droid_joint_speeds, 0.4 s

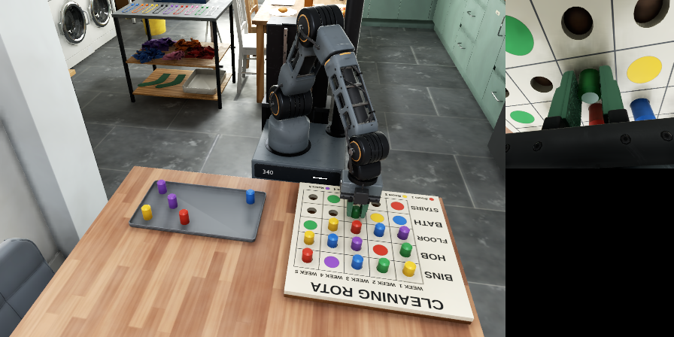R joints -32 22 111 0 48 31, 418 225 977, 0 0 -100, -3 100 0, 23. Torso joints 525. Base. Camera 1215 131 1665, -79 -18 -59, -21 98 -1

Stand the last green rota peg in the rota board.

[0.00, 0.00, 0.00, 0.00, -0.01, 0.00, 0.60, 0.000, 0.000, 0.000, 0.000]
